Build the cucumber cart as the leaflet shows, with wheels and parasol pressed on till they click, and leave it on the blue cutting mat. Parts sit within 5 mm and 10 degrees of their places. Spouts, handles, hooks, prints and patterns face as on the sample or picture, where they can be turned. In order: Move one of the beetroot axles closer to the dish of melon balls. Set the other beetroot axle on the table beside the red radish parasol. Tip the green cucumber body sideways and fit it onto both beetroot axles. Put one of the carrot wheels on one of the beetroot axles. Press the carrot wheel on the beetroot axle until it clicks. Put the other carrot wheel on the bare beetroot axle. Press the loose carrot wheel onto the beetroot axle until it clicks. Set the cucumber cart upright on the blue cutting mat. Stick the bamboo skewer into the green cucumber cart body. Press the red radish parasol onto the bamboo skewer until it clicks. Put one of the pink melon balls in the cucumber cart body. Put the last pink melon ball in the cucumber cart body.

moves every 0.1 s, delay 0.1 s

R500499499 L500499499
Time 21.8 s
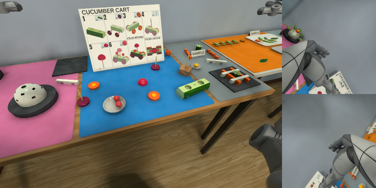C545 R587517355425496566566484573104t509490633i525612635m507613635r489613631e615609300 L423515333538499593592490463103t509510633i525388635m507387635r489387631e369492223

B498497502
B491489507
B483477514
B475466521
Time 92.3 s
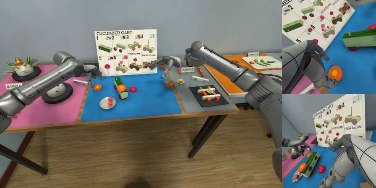C545 R523607406422546458454503589104t509490633i524610636m507612635r489613631e608576324 L431629405507600499458502409040t512488634i516411635m507453580r489457571e381583302

L500511498
L500514499
L500515499500499499500
L500513498
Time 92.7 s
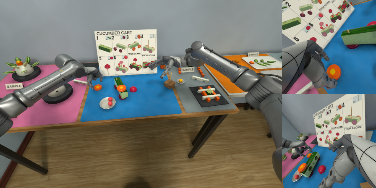C545 R523607406422547458454503589104t509490633i524610636m507612635r489613631e608576324 L431633405507600499458502409040t512488634i516411635m507453580r489457571e382586302

L500508498500500500500
L500504499
hold
L500500499
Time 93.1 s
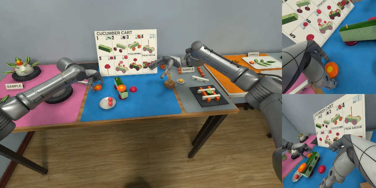C545 R523607406422547458454503589104t509490633i524610636m507612635r489613631e608576324 L431637405507600499458502409040t512488634i516411635m507453580r489457571e382588302

Li500502500
Lt500497500i500506500
Lt501494500i500509500
Lt501490500i500510500
Li500505500
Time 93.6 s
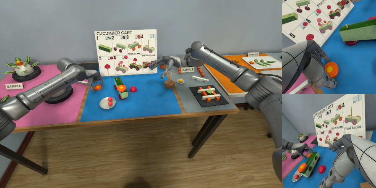C545 R523607406422546458454503589104t509490633i524610636m507612635r489613631e608576324 L431637405507600499458502409037t512488634i516415635m507453580r489457571e382588302

Lt500497500i501500500
Lt500500499i501504499m500500499r500500499
Lt499500499m500500497r500500497
Lt500498500i500507500
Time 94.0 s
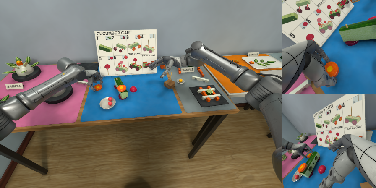C545 R523607406422546458454503589104t509490633i524610636m507612635r489613631e608576324 L431637405507600499458502409031t513483634i517419635m507453579r489457571e382588302

Lt500497500i500505500m500500497r500500497
Lm500500497r500499497
hold
hold
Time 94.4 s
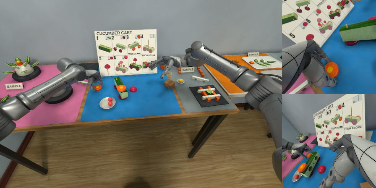C545 R522607406422546458454503589104t509490633i524610636m507612635r489613631e608576324 L431637405507600499458502409031t513484634i516422636m507453575r489456567e382588302

hold
L500496499
L501492499
L506483499
L512475500
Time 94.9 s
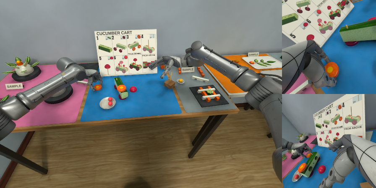C545 R523607406422546458454503589104t509490633i524610636m507612635r489613631e608576324 L432636405507600499458502409031t513484634i516422636m507453574r489456566e382587302

L521467501
L530465501
L538465502
L542469502
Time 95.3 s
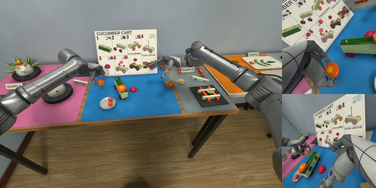C545 R523607406422547458454503589104t509490633i524610636m507612635r489613631e608576324 L439625406507600499458502409031t513484634i516422636m507453574r489456566e384583305

L544475503
L543483502e526492520
L535494502t501495500
L525502501
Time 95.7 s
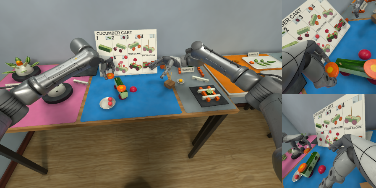C545 R522607406422546458454503589104t509490633i524610636m507612635r489613631e608576324 L457615407507600499458502409031t513484634i516422636m507453574r489456566e393579313

L514507500
L505506499
L500504498
hold
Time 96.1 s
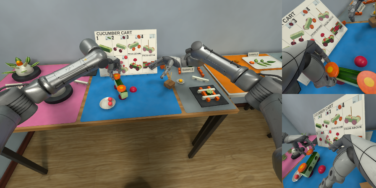C545 R522607406422546458454503589104t509490633i524610636m507612635r489613631e608576324 L464617408507600499458502409030t513484634i516421636m507453574r489456566e397580315

hold
hold
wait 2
L498499499
hold
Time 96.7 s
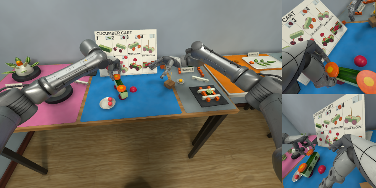C545 R522607406422546458454503589104t509490633i524610636m507612635r489613631e608576324 L464617408507600499458502409030t513484634i516421636m507453574r489456566e397581315

hold
hold
L500499499500500501500
L500500499
L500501499501500501500
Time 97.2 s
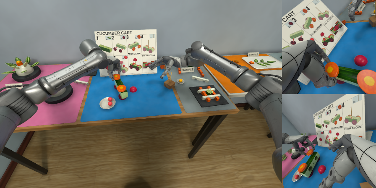C545 R522607406422546458454503589104t509490633i524610636m507612635r489613631e608576324 L464617408507600499458502409030t513484634i516421636m507453574r489456566e397581315

L500503499
L500504498
L500504499
L500504499
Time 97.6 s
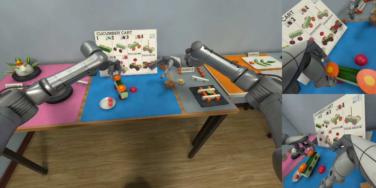C545 R522607406422546458454503589104t509490633i524610636m507612635r489613631e608576324 L464619408506600500458502409030t513484634i516421636m507453574r489456566e397582315

L500504499
L500503498
L499502498
hold
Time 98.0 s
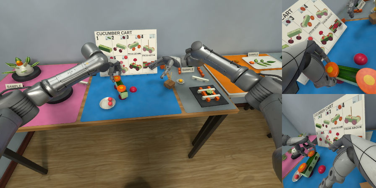C545 R522607406422546458454503589104t509490633i524610636m507612635r489613631e608576324 L464621408506600500458502409030t513484634i516421636m507453574r489456566e398583314

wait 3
L500500499
hold
Lt502497500
Lt502497500
Lt502496500
Lt502496500
Lt502497500i500503500
Lt501499500i500501500
Lt500501500i500499500
hold
Lt500501500i500499500
Lt500501500i500499500
Lt499503500i500497500
Lt499504500i500496500
Lt500502500i500495500m500500502r500500502
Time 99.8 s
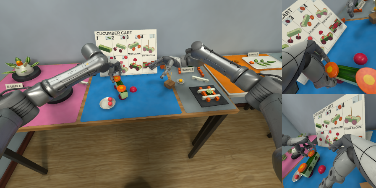C545 R522607406422546458454503589104t509490633i524610636m507612635r489613631e608577324 L464621408506600500458502409034t513486634i516419636m507453574r489456566e398583314

Lt500499500i500496500m500500504r500501503
Lt500499500i500496500m500500504r500501504
L499497499t500501500i500496500m500500503
L500494499t500501500m500500502r500500502
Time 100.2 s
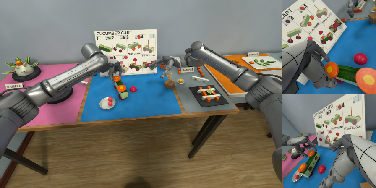C545 R522607406422546458454503589104t509490633i524610636m507612635r489613631e608576324 L464621408506600500458502409038t512487634i516413636m507453578r489457569e398583314

L500490500
L501488502501500500500r500500501
L504489507502500499500
L507492512503500498500
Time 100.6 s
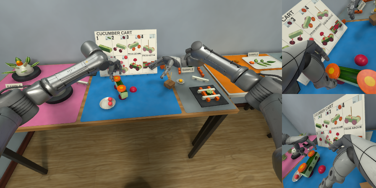C545 R522607406422546458454503589104t509490633i524610636m507612635r489613631e608577324 L464618409506600500458502409040t512488634i516411636m507453580r489457571e398581315

L507496514503499497500
L506499513503499498500
L504503509
L502505504502500499500
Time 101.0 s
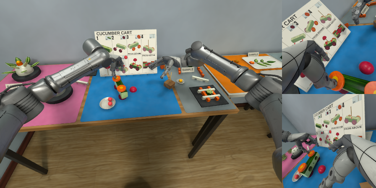C545 R522607406422546458454503589104t509490633i524610636m507612635r489613631e608576324 L466616414509600503459506409040t512489634i516411636m507453580r489457571e402581317

L500507501
L500509499t500498500
L499512499
L499513499
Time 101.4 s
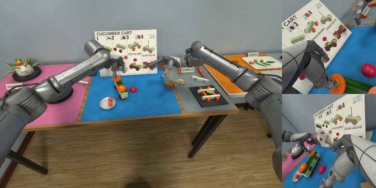C545 R522607407422547458454503589104t509490633i524610636m507612635r489613631e608577324 L468617416510599505459508409042t512490634i516411636m507453580r489457571e403582318

L499510499t500497500
L499507499
L499502499t500496501
L499497499
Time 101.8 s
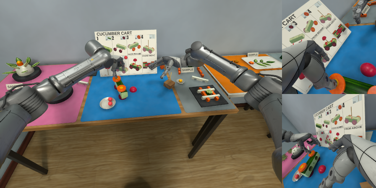C545 R522607407422546458454503589104t509490633i524610636m507612635r489613631e607577325 L468618417509600504459507409041t512490633i516411636m507453580r489457571e404582319

L500494499
L500493499
L499494498t500501500
hold
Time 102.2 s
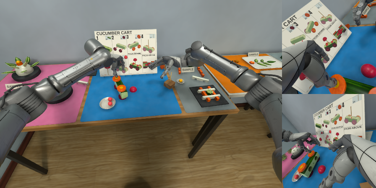C545 R522607406422546458454503589104t509490633i524610636m507612635r489613631e608576324 L468616416510599505459508409038t513486635i516411636m507453580r489457571e403581317

hold
hold
R492499499 L498494498
R483498499 L495488497
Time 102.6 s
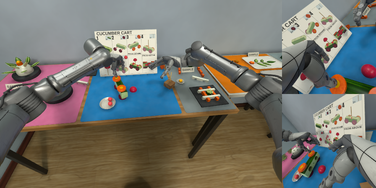C545 R522607406422546458454503589104t509490633i524610636m507612635r489613631e608576324 L468616416510599505459509409039t512487634i516411636m507453580r489457571e403581317

R469501500 L487477495
R459505501 L479469493e484481498
R452512501 L473463492
R451517502500500501500e463510514 L471463491
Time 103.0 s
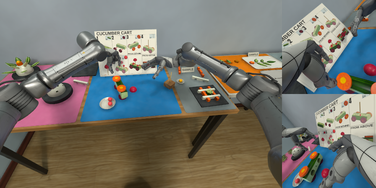C545 R509609407422546458454503589104t509490633i524610636m507612635r489613631e602578327 L462606414510599506459509409039t512487634i516411636m507453580r489457571e398577317

R452522502e460512513 L477469492
R454525502 L485478494
R459528501 L493489497
R465529501
